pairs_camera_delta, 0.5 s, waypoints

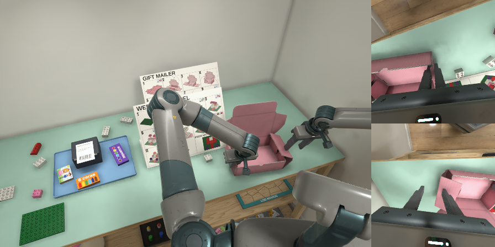R 493 105 1164, -9 50 86, -99 7 -14, 60. L 217 187 1171, -5 42 91, -99 12 -11, 9. Base. Camera 987, -1 -72 -70

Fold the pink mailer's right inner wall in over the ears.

R: position x=-47 y=+18 z=+8 rotation rx=-5.8 ry=-8.3 rz=+7.2 grip=+1 | L: position x=+1 y=+0 z=+1 rotation rx=+0.0 ry=+0.1 rz=-0.1 grip=-2 | base forward=+0 left=+0 turn_left=+0.0
